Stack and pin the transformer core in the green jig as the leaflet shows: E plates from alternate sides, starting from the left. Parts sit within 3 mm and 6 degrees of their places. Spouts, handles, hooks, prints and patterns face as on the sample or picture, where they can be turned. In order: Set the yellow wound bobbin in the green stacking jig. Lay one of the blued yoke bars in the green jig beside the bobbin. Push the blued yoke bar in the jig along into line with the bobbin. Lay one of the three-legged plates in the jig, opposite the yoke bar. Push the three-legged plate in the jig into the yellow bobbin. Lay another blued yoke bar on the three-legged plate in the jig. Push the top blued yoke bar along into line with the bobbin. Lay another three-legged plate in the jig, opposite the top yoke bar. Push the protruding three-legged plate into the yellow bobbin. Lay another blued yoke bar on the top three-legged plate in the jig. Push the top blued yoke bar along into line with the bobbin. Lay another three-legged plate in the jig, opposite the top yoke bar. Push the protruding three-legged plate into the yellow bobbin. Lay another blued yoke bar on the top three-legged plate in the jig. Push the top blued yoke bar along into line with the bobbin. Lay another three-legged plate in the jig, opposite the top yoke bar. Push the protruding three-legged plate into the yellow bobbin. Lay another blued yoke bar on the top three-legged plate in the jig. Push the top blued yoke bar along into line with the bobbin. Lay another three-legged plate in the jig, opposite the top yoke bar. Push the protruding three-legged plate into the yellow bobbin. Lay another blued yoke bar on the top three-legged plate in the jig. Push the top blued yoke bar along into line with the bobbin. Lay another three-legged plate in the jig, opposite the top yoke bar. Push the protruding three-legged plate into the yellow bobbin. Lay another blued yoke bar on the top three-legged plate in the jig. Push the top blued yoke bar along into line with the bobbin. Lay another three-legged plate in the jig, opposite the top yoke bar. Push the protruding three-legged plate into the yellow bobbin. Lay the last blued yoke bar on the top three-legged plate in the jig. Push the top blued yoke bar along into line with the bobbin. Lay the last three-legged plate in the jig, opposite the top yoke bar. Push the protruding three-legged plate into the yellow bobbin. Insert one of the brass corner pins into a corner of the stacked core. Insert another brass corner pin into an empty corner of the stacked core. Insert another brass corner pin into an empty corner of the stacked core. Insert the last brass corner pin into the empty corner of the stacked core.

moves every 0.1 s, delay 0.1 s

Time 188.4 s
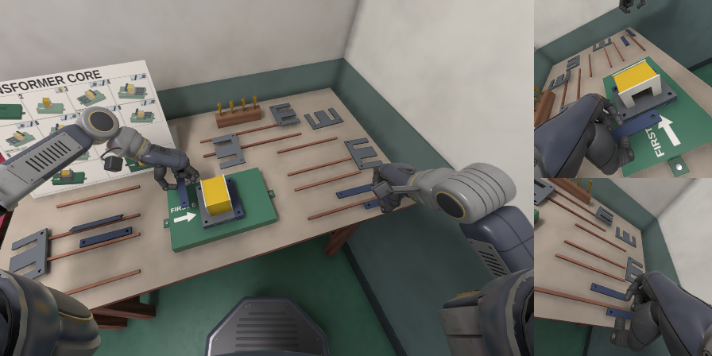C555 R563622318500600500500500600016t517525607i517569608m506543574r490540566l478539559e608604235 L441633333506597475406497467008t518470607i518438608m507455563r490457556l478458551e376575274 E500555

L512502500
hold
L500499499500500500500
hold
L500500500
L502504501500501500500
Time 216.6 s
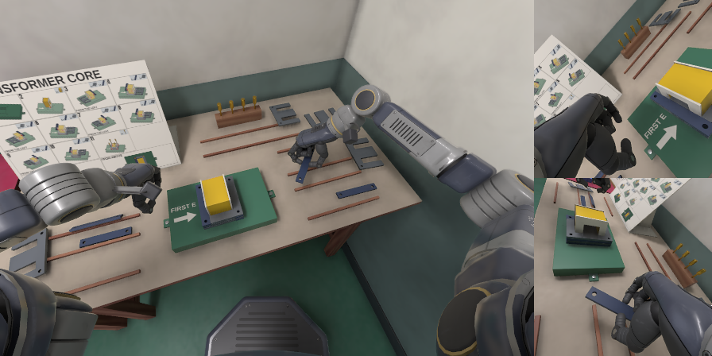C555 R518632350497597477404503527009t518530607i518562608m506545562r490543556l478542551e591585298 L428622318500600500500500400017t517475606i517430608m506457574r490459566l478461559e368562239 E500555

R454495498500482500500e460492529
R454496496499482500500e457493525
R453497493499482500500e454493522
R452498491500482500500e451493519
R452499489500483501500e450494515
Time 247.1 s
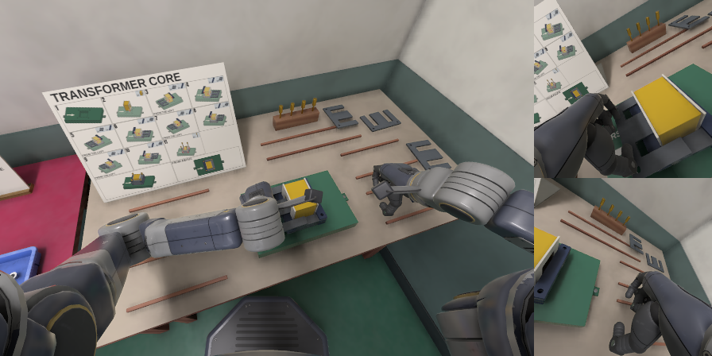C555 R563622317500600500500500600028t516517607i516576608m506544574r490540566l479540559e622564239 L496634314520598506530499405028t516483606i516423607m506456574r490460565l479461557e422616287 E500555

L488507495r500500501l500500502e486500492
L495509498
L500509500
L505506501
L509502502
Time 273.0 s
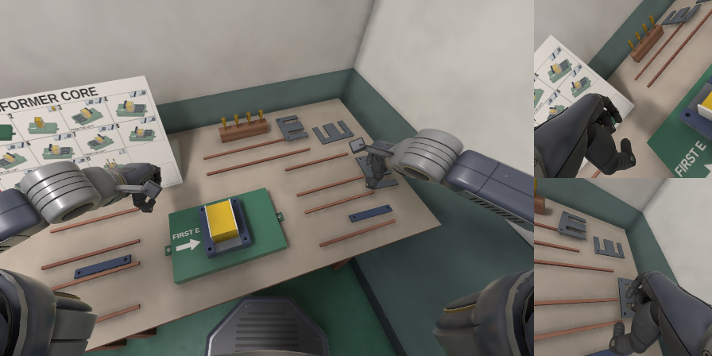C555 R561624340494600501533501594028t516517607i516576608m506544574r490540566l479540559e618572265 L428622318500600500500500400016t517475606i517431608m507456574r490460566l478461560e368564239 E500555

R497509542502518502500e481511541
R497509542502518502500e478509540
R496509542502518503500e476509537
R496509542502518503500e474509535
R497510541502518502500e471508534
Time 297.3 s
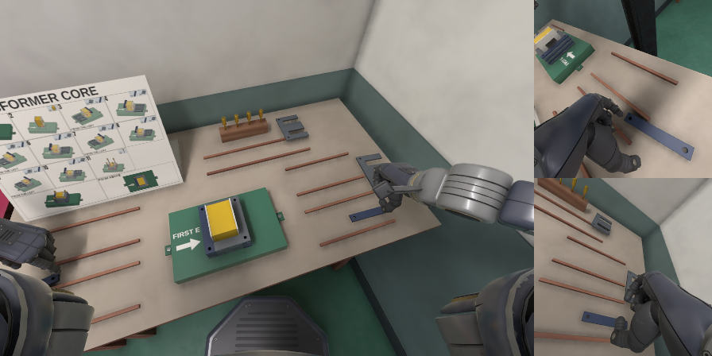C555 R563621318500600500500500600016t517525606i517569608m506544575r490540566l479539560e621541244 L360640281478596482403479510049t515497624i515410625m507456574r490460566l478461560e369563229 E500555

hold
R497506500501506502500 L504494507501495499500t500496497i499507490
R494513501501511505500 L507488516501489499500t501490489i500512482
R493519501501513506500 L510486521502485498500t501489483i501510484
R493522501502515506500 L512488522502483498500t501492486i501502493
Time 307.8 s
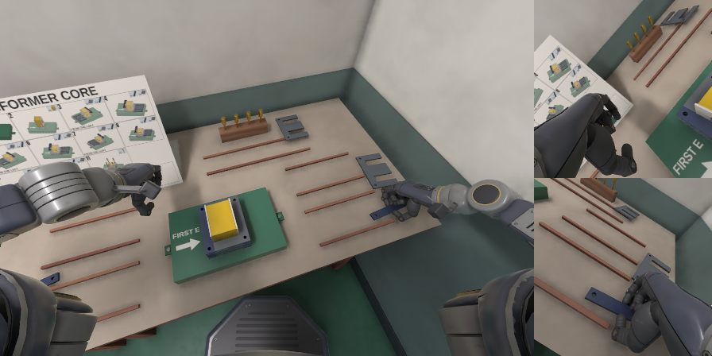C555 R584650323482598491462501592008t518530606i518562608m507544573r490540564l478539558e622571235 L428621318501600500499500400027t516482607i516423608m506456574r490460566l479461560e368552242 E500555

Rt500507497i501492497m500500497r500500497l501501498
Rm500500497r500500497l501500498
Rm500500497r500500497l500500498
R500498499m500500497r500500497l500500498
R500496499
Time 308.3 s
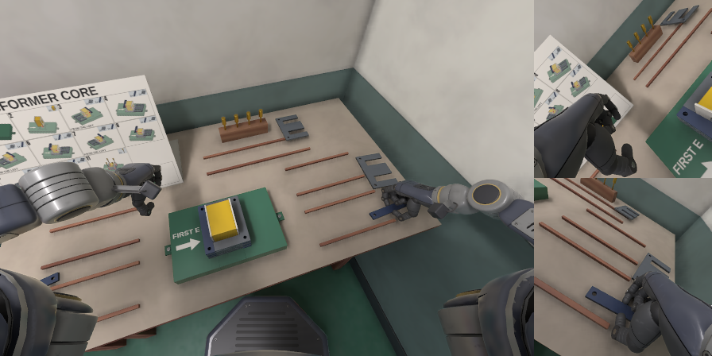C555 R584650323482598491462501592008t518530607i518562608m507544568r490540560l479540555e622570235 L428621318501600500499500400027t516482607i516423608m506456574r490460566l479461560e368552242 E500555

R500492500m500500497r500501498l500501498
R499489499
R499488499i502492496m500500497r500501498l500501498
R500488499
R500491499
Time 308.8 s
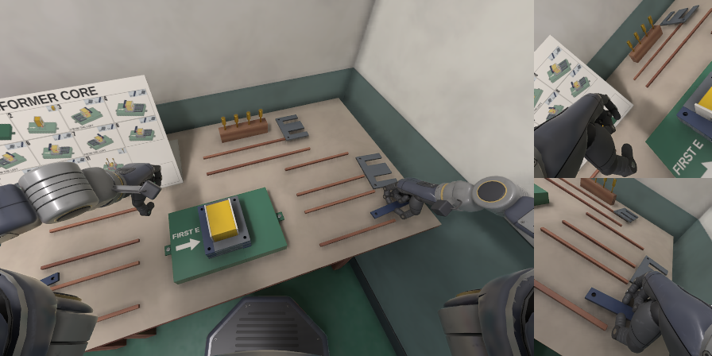C555 R584646323482598491462501592008t518530607i518562609m507544564r490541557l478541552e622568234 L428621318501600500499500400027t516482607i516423608m506456574r490460566l479461560e368552242 E500555

R500494499m500501499r499502499l500501499
hold
R500498500
hold
hold
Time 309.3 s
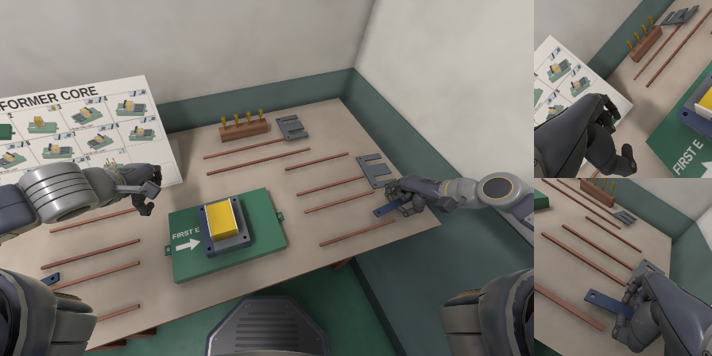C555 R584644323482598491462501592008t518530607i519562609m507545562r490543556l478542551e622567234 L428621318500600500499500400027t516482607i516423608m506456574r490460566l479461560e368552242 E500555

R490494504500496501500
R480489510500491501500e502497518
R470488514500486501500e502496529
R463489516500483500500
R459490515501482501500
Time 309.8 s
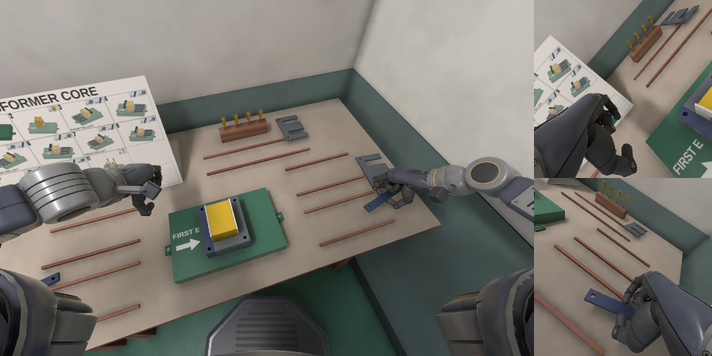C555 R572640329483598487445501583008t517531607i519562609m507545562r490543556l478542551e622567245 L428622318501600500499500400027t516482607i516423608m506456574r490460566l479461560e368552242 E500555

R458490512501482501500
R457491509500482501500e493501540
R456491508500482501500e491499541
R455491506500482501500e488503540
R454492505500482501500e486503539
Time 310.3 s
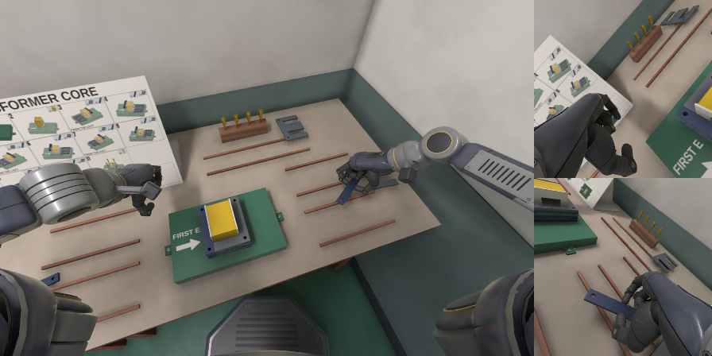C555 R549635334486597482420500560008t517531607i519562609m507545562r490543556l478542551e618568266 L428622318500600500499500400027t516482607i516423608m506456574r490460566l479461560e368552241 E500555

R454492502500482501500e483503539
R454492500500482501500e480503539
R453493499500482501500e477501539
R453493498500482501500
R452494495500482501500
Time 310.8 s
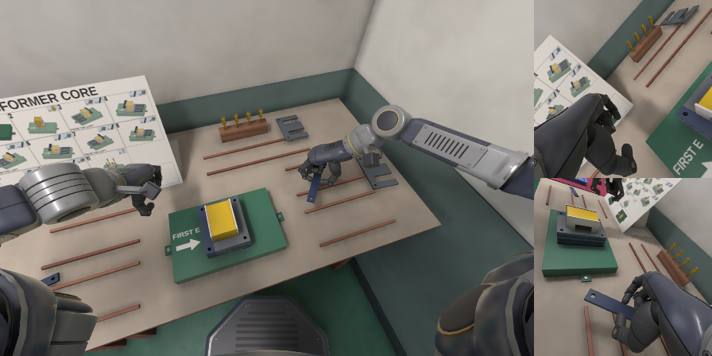C555 R524632335492597477404499529008t517531607i519562609m507545562r490543556l478542551e607570287 L428622317500600500499500400027t516482607i516423608m506456574r490460566l479461560e368552241 E500555

R451494493500482501500e467502536
R450494491500482501500t500506498i501491495e464499535
R450494489500482501500e460501533
R450495486499482500500e457503530
R450496485499483500500e454502527
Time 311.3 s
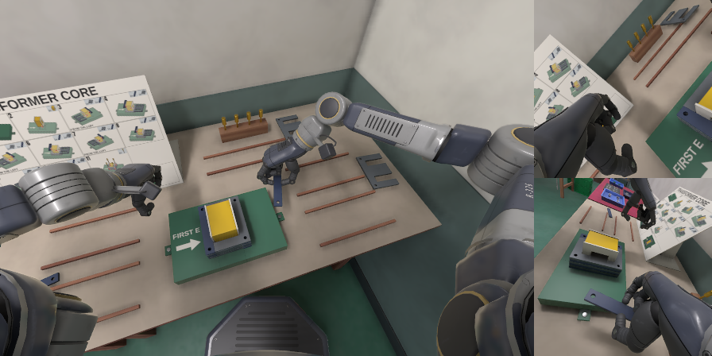C555 R497629329500597475400498494009t517530608i518562608m507545562r490543556l478542551e587570305 L428622317501600500499500400027t516482607i516423608m506456574r490460566l479461560e368552241 E500555

R454497484500485501500e458501521
R461498485500487501500
R471500486500490501500
R479502489500494500500
R489501493500497500500
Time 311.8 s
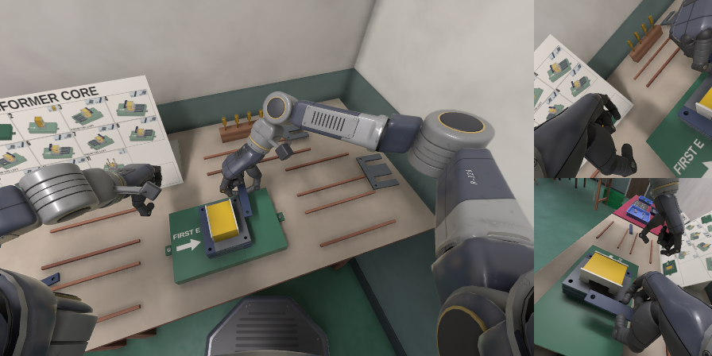C555 R478629322505597475404498473009t517530608i518561608m507545562r490543556l478542551e569572313 L428622317501600500499500400027t516482607i516423608m506456574r490460566l479461560e368552241 E500555

hold
hold
hold
hold
Rt501507496
R502499500
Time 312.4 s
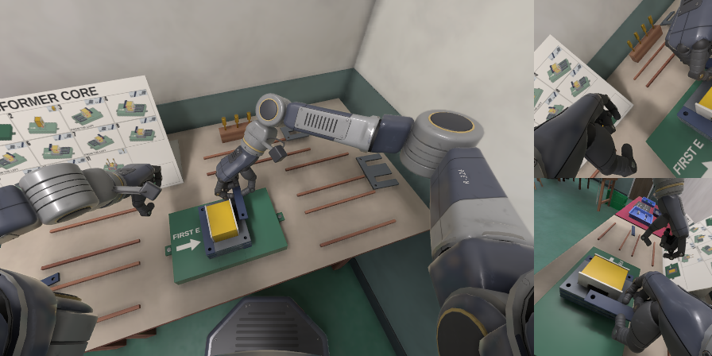C555 R476630322505597475404498472009t517530608i518561608m507545562r490543556l478542551e568572313 L428622317501600500499500400027t516482607i516423608m506456574r490460566l479461560e368552241 E500555

hold
hold
hold
R499502498499498498500
R497504498497495497500
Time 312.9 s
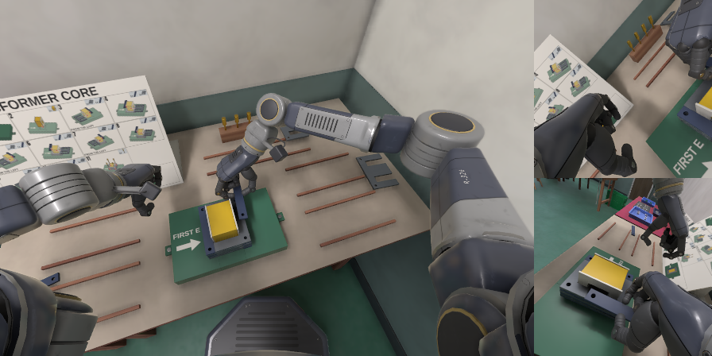C555 R477630322505597474404498472009t518530608i518561608m507545562r490543556l478542551e567572314 L428622317501600500499500400027t516482607i516423608m506456574r490460566l479461560e368552241 E500555

R496505498496495496500
R496504498497496496500
R497504497499497498500
R498503497
R500502498500500500500
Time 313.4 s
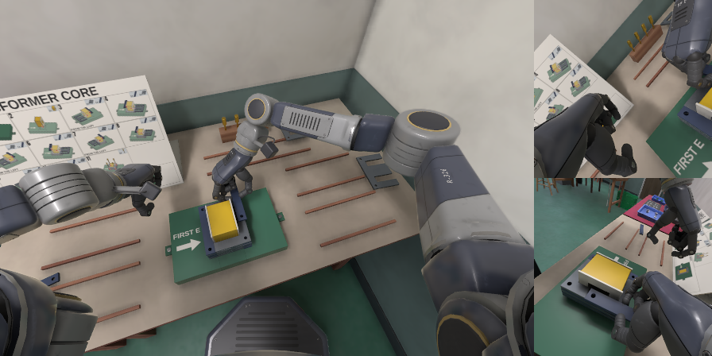C555 R475632321513595471407502464009t518530608i518561608m507545562r490543556l478542551e560573315 L428622317501600500499500400027t516482607i516423608m506456574r490460566l479461560e368552241 E500555

R501501499
hold
hold
R500500500t500504498i501496498
R501501500t499500500i500499500
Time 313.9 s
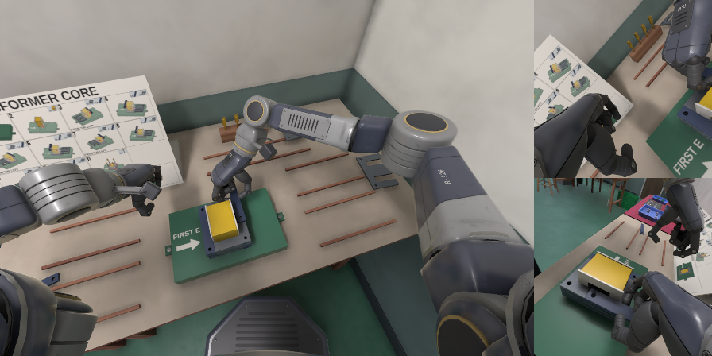C555 R475633321513595470407502465009t518530607i518561608m507545562r490543556l478542551e559573315 L428622317501600500499500400027t516482607i516423608m506456574r490460566l479461560e368552241 E500555

R501500499t500498500i500502500
Rt500496501i500503500e499497501
R501499499t500495502i500504500
R501497499t499496500i499506500m500499503r500499502l500499501
R501495499t499498498m500498507r501497503l501497503
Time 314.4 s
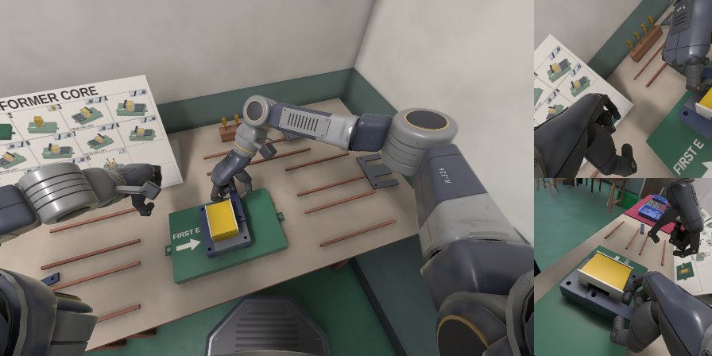C555 R475633321513595470406502465016t518525609i518566608m507545563r490542556l478542551e559572315 L428621317501600500499500400027t516482607i516423608m506456574r490460566l479461560e368552241 E500555

R501493500501501500500m500498507r500498506l500499504
R503494508503507501500m500500506r500499504l500499503
R505496516506513503500t500501500m500501505r500500503l501499506
R506498519507516504500r500500502
R505498520507516503500r500500502e519493496
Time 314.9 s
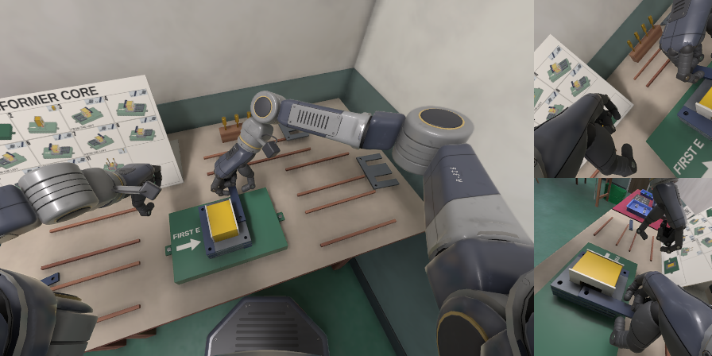C555 R476631327506597476402501480017t517525607i517569608m507544573r490540563l479539558e566571314 L428621317501600500499500400027t516482607i516423608m506456574r490460566l479461560e368552241 E500555

R503499525505510502500r500500502
R501500528m500500501r500500502
R500504523r500500502
R500507513500500500500
R501509505
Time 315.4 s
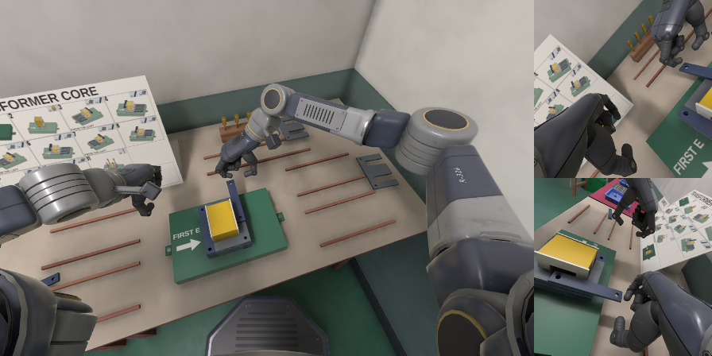C555 R476632340502598479401500489016t517525607i517569608m507544574r490540566l479539559e565572314 L428622317501600500499500400027t516482607i516423608m506456574r490460566l479461560e368552241 E500555

R501509499
R502505494
R504502489e507498499
R505500485
R506499482
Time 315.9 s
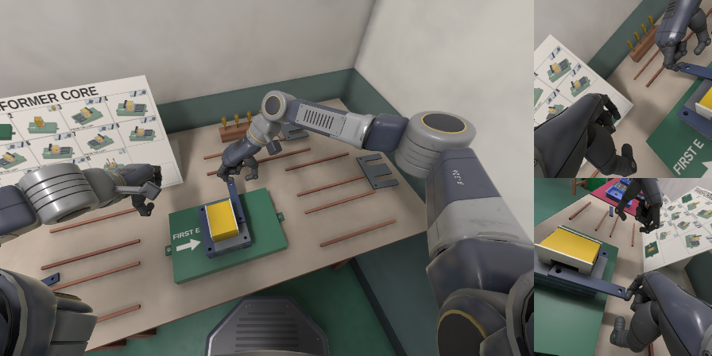C555 R477635336502598480401500489016t517525607i517569608m507544574r490540566l479539559e567572313 L428622317501600500499500400027t516482607i516423608m506456574r490460566l479461560e368552241 E500555

R507499481
R506499481i500500499
R505499484
R504500487
R503500490e504496499
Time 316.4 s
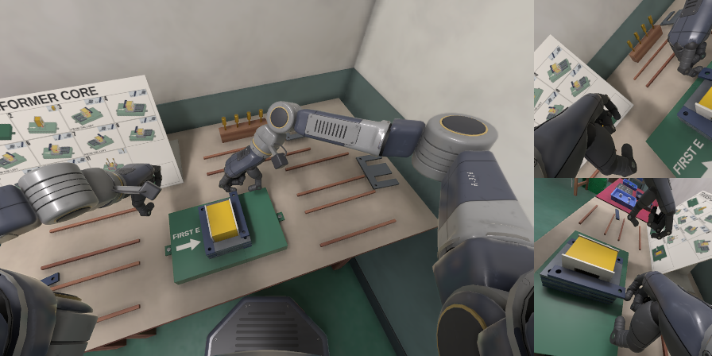C555 R479635328502598480401500489016t517525607i517569607m507544574r490540566l479539559e573572312 L428621317501600500499500400027t516482607i516423608m506456574r490460566l479461560e368552241 E500555

R503499494e502496500
R502499497
hold
hold
hold
R507493504501505500500
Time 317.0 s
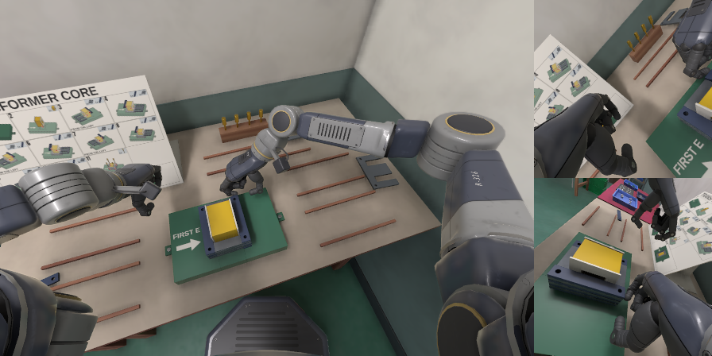C555 R480635326502598480401500489016t517525607i517569607m507544574r490540566l479539559e574571311 L428622317501600500499500400027t516482607i516423608m506456574r490460566l479461560e368552241 E500555

R514487507501510500500
R523486506501514500500
R529488502502516500500
R531490499503518500500e534482482
R532491497503518500500e533477480
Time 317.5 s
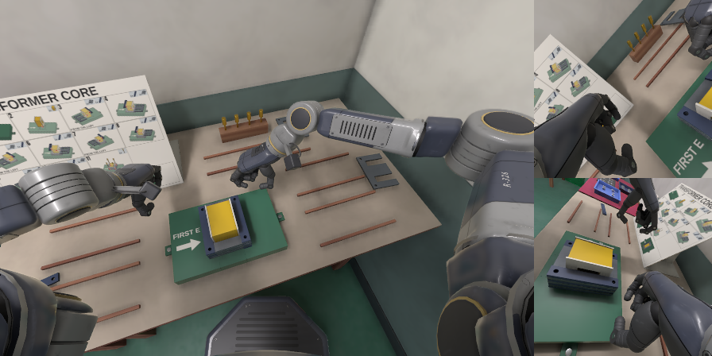C555 R490629329498598482401500512016t517525607i517569607m507544574r490540566l479539559e589564305 L428622317501600500499500400027t516482607i516423608m506456574r490460566l479461560e368552241 E500555

R532492496502518500500e531476478
R532493496502518499500
R532493495502518499500
R532494494502518499500
R531494494502518499500e516471476
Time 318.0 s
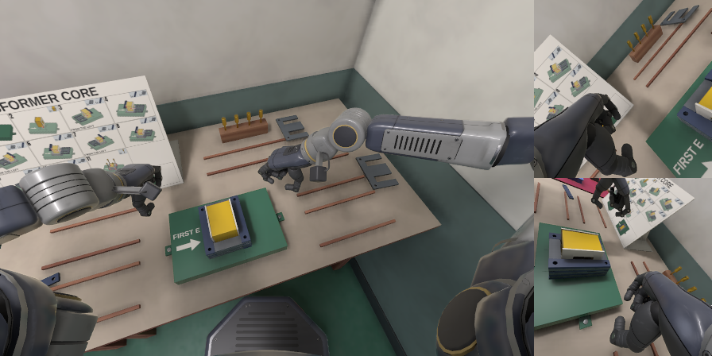C555 R507626327494599488411500545016t517525607i517569607m507544574r490540566l479539559e604551291 L428622317501600500499500400027t516482607i516423608m506456574r490460566l479461560e368553241 E500555

R531495494501518499500e515478475
R532495494501518499500e519494471
R532495494501518499500e523506467
R532495494502518498500e518504469
R532496494502518498500e514498470
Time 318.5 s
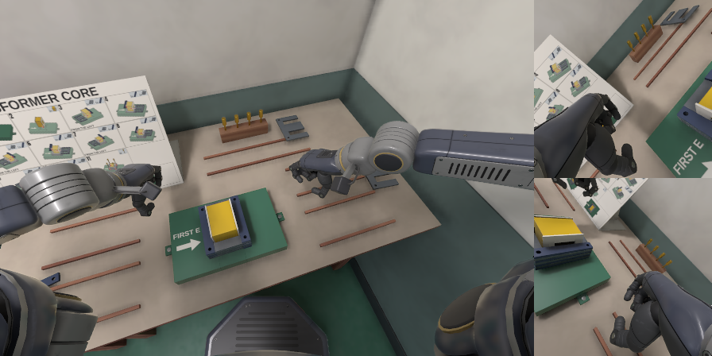C555 R524623325492600494431499573016t517525607i517569607m507544574r490540566l479539559e614546275 L428622318501600500499500400027t516482607i516423608m506456574r490460566l479461560e368552241 E500555

R531496494501518498500
R531497493501518498500
R532497493501518498500
R532497493501518498500
R531497493500518498500e505498474
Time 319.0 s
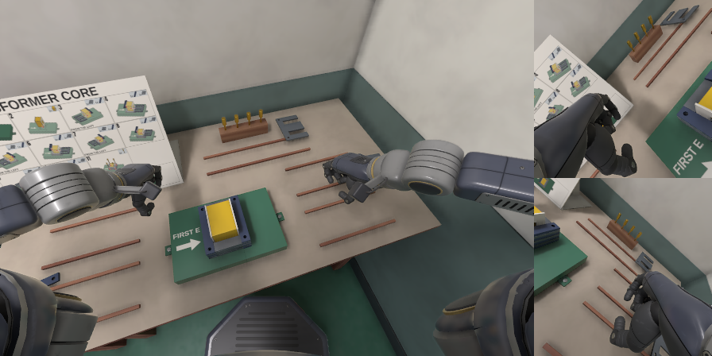C555 R542621322494600499460499591016t517525607i517569607m507544574r490540566l479539559e620547258 L428622318501600500499500400027t516482607i516423608m506456574r490460566l479461560e368552242 E500555

R531498493500518497500
R531499493500518497500
R530500493500517498500
R527502494500515498500
R521503495500512498500
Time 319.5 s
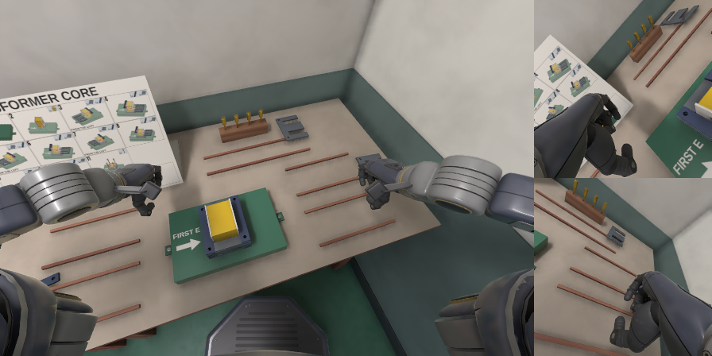C555 R559621319498600500492500600016t517525607i517569607m507544574r490540566l479539559e622548244 L428622318501600500499500400027t516482607i516423608m506456574r490460566l479461560e368552242 E500555

R512502497
R504501499500502499500e500498500
hold
hold
hold
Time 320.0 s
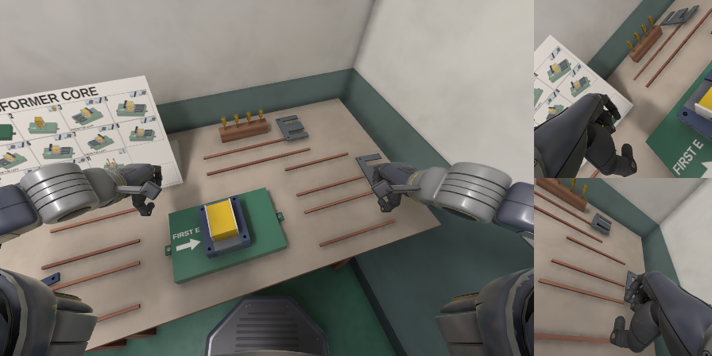C555 R563622318500600500500500600016t517525607i517569607m507544574r490540566l479539559e622548243 L428622318501600500499500400027t516482607i516423608m506456574r490460566l479461560e368552242 E500555

hold
hold
R499500499
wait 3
B500500496
B500500483
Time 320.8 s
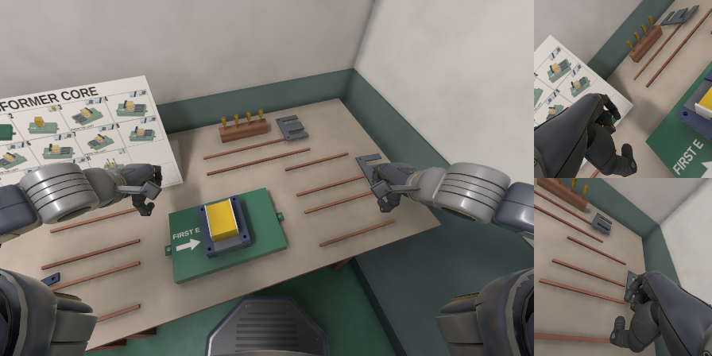C555 R563622318500600500500500600016t517525607i517569607m507544574r490540566l479539559e622548243 L428622318501600500499500400027t516482607i516423608m506456574r490460566l479461560e368552242 E500555

B499500465
B499500449
B499500440
B499499438
B498499441
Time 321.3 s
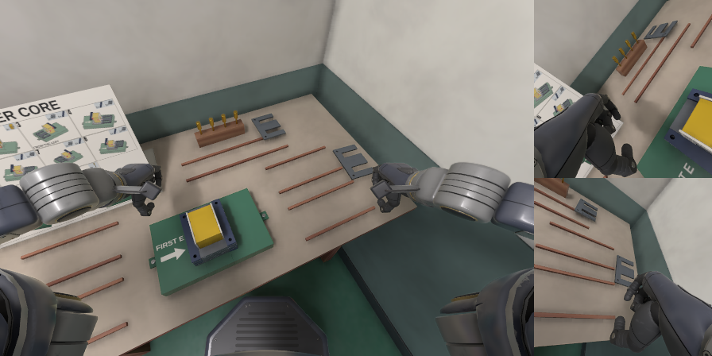C555 R563622318500600500500500600016t517525607i517569607m507544574r490540566l479539559e623548240 L428622318501600500499500400027t516482607i516423608m506456574r490460566l479461560e368552245 E500555

B498500450
R500499498 B499500464
B500500482
hold
hold
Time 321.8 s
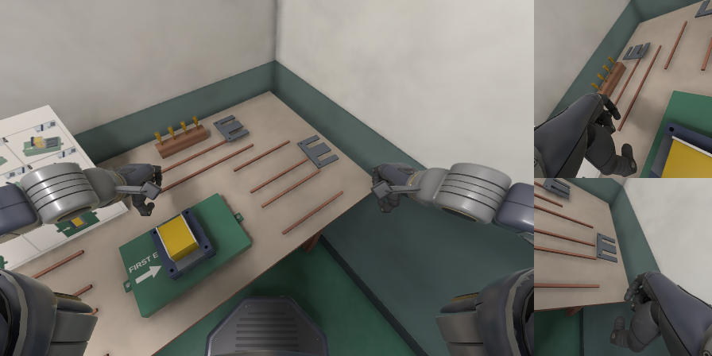C555 R563622318500600500500500600016t517525607i517569607m507544574r490540566l479539559e622548243 L428622318500600500499500400027t516482607i516423608m506456574r490460566l479461560e368552242 E500555

hold
hold
hold
hold
hold
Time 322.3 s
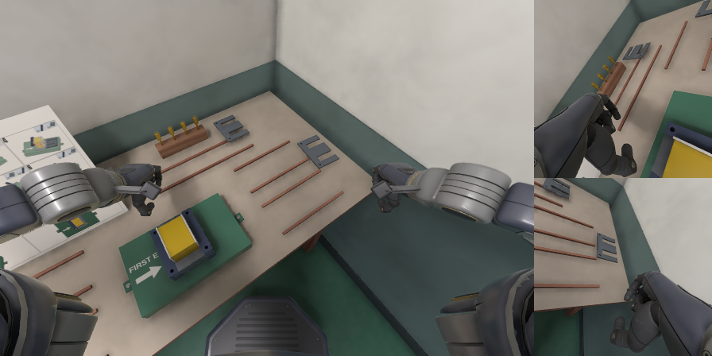C555 R563622318500600500500500600016t517525607i517569607m507544574r490540566l479539559e622548243 L428622318501600500499500400027t516482607i516423608m506456574r490460566l479461560e368552242 E500555

L510499503500497499500
L521498509499493498500
L530502520499490497500
L533506531499488496500e513520567
L531509538499488495500e521519565
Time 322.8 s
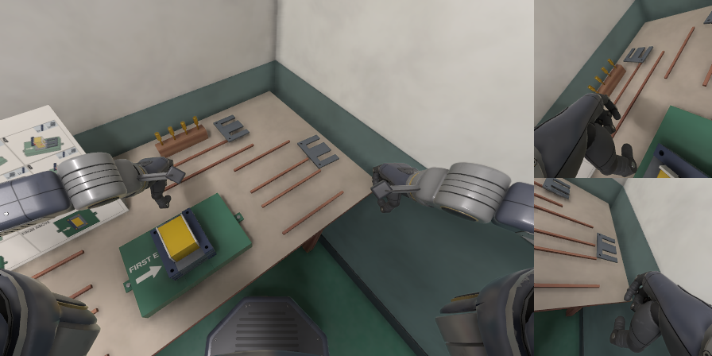C555 R563622318500600500500500600016t517525607i517569607m507544574r490540566l479539559e622548243 L440623326505600499513498401027t516482607i516423608m506456574r490460566l479461560e371560264 E500555

L528509542499489496500e524518557
L524510544500489496500e526515549
L521510546500490497500
L518509548501491497500
L515509549501491497500e527512531
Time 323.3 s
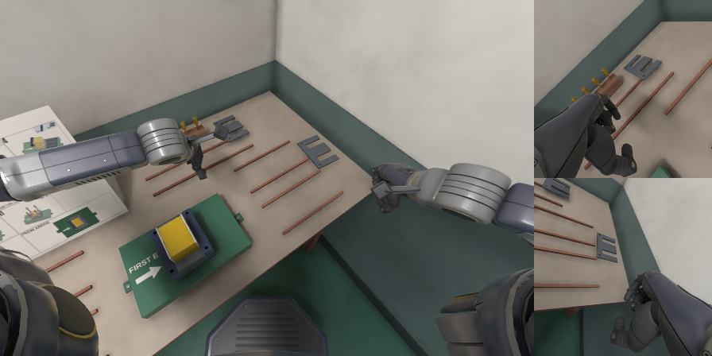C555 R563622317500600500500500600016t517525607i517569607m507544574r490540566l479539559e622548243 L453628351512599499532495405027t516482607i516423608m506456574r490460566l479461560e385568290 E500555

L512509549501491497500e529509529
L511508550501492497500e529508526
L510509550501492497500e530506524
L508509551501493497500e533507523
L506508552501493497500e535508521
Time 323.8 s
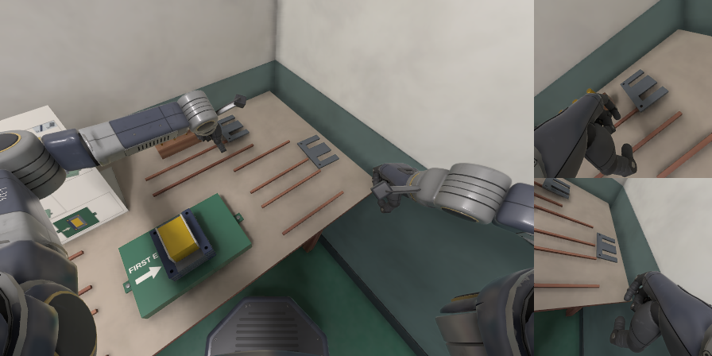C555 R563622317500600500500500600016t517525607i517569607m507544574r490540566l479539559e622548243 L459634379518598501546493412027t516482607i516423608m506456574r490460566l479461560e402573304 E500555

L504508551501493497500e537505520
L503508547502494498500e538504518
L502507542502496499500e538503515
L500507532502497499500
L499506524502497499500
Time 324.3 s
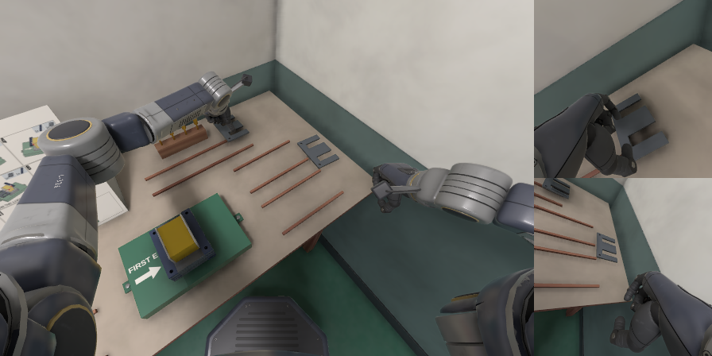C555 R563622317500600500500500600016t517525607i517569607m507544574r490540566l479539559e622548242 L462639402521598503554491417027t516482607i516423608m506456574r490460566l479461560e421575312 E500555

L498503513
hold
hold
hold
hold
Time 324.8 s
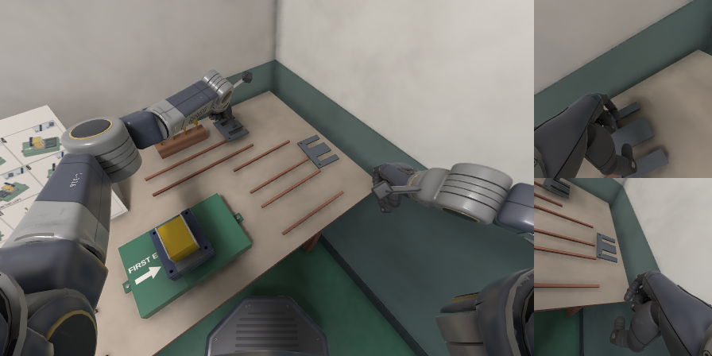C555 R563622317500600500500500600016t517525607i517569607m507544574r490540566l479539559e622548242 L462640406522597505556492417027t516482607i516423608m506456574r490460566l479461560e425575313 E500555

hold
hold
L498499498
hold
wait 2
L500508500
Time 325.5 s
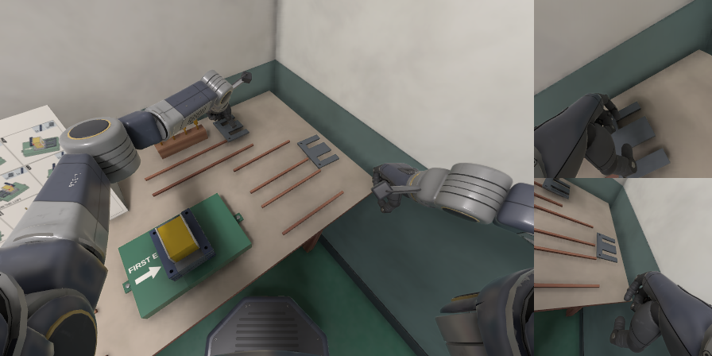C555 R563622317500600500500500600016t517525607i517569607m507544574r490540566l479539559e622548242 L461640406522598505556492417027t516482607i516423608m506456574r490460566l479461560e425575313 E500555

L501517501
L501520500
L500517499
L499510498
L499502499
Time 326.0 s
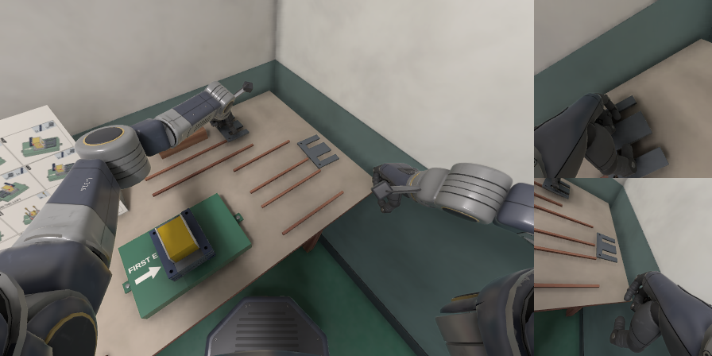C555 R563622317500600500500500600016t517525607i517569607m507544574r490540566l479539559e622548242 L462649406522598505556492417027t516482607i516423608m506456574r490460566l479461560e428580313 E500555

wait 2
Lt501495500i500505500
hold
Li501505500
Lt500501499i500501499
Lt500496498i501506498m500500499r500500499l500500499
Lt500490497i501511496m500500497r500500497l501500497
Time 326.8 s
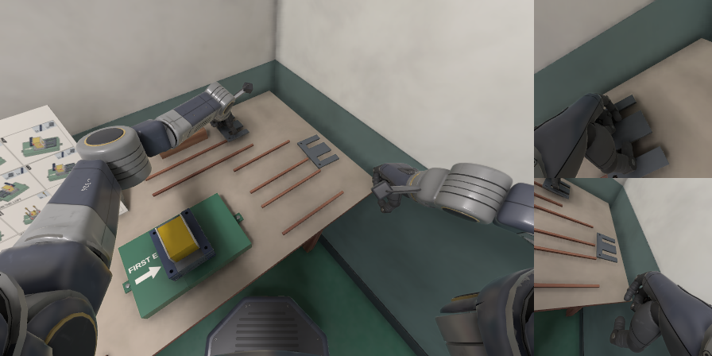C555 R563622317500600500500500600016t517525607i517569607m507544574r490540566l479539559e622548242 L462648406522598505556492417023t516480607i517427608m506456574r490460566l479461559e428580313 E500555

Lt501486496i502514495
Lm500500497r500500497l501499497
Lt501485495i502515494m500500497r500500497l501500497
Li503515494m500500497r500500497l500500498
Lm500500497r500500497l500500498
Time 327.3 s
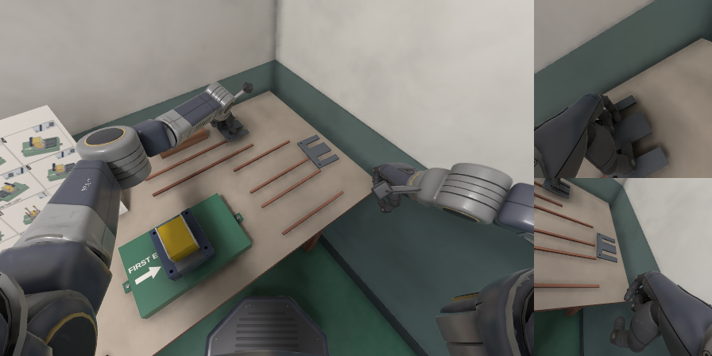C555 R563622317500600500500500600016t517525607i517569607m507544574r490540566l479539559e622548242 L462648406522597505556492417023t517480607i517427608m506456569r490460561l479461555e428580313 E500555

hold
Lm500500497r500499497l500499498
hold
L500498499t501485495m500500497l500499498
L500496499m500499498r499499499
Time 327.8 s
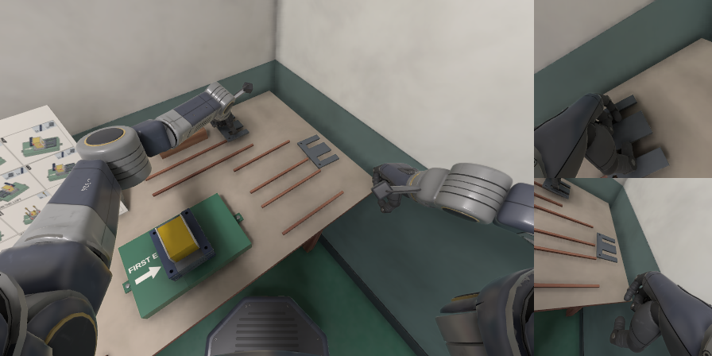C555 R563622317500600500500500600016t517525607i517569607m507544574r490540566l479539559e622548242 L462648406522598505556492417023t517480607i517427608m506456565r490459557l479460552e428580313 E500555

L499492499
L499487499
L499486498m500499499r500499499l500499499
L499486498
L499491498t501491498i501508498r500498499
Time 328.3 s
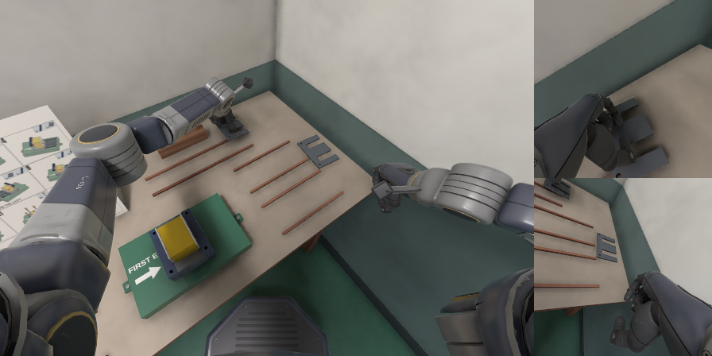C555 R563621317500600500500500600016t517525607i517569607m507544574r490540566l479539559e622548242 L462643406522597505556492417004t518467603i519441602m506455563r490458556l478458551e426578313 E500555

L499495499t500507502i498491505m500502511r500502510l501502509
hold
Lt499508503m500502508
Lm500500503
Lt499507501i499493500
